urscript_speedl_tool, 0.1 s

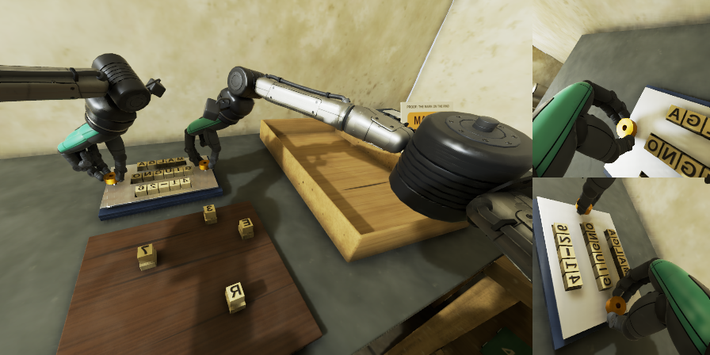R -130 277 443, -1 100 0, -94 -1 35, 22, tips 16 28 124, 23 64 125, 6 64 125, -10 43 56, -22 41 51. L -309 276 363, -1 100 -1, 98 1 -18, 21, tips 15 -28 124, 24 -64 125, 6 -64 125, -10 -43 56, -22 -42 51. Base. Head -13 14. Camera 329, 5 58 82, 100 -9 0

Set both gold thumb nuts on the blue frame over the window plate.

speedl(in_tool([0.000, 0.000, 0.000, 0.00, 0.00, 0.00]), a=5) # right
rq_move(237) # right
set_thumb([0.000, 0.000, 0.000]) # right
set_index([0.000, 0.000, 0.000]) # right
set_middle([0.000, 0.000, 0.000]) # right
set_ring([0.000, 0.000, 0.000]) # right
set_little([0.000, 0.000, 0.000]) # right
speedl(in_tool([0.008, -0.003, 0.012, 0.00, 0.00, 0.00]), a=5) # left
rq_move(238) # left
set_thumb([0.000, 0.000, 0.000]) # left
set_index([0.000, 0.000, 0.000]) # left
set_middle([0.000, 0.000, 0.000]) # left
set_ring([0.000, 0.000, 0.000]) # left
set_little([0.000, 0.000, 0.000]) # left
set_base([0.000, 0.000, 0.00])
set_head([0.00, 0.00])
